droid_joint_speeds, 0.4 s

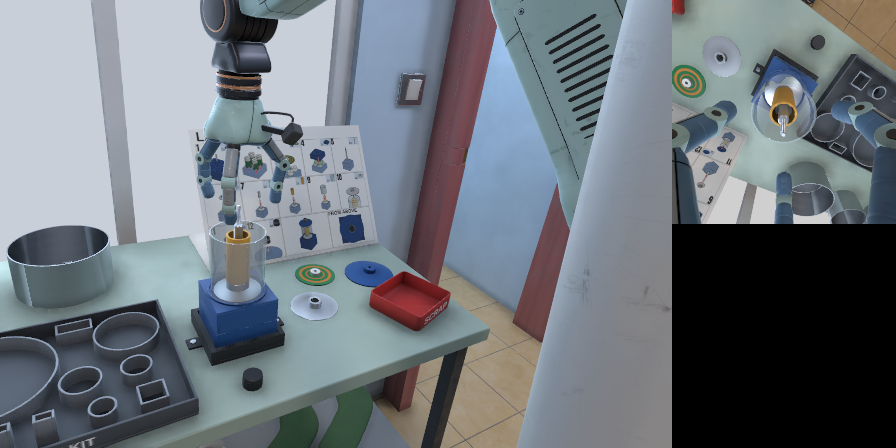R joints -19 24 86 -2 65 -73, 501 174 246, -1 0 -100, -5 100 0, 99, tips 0 -58 146, 50 29 147, -50 29 146. Torso joints 309. Camera -107 358 503, 79 -46 -41, -46 -88 10

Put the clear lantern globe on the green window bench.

[0.01, 0.15, 0.17, -0.01, -0.32, 0.00, 0.38, 0.000, 0.018, 0.000, -0.011, -0.008, 0.000, 0.013, -0.007, 0.000, 0.000]
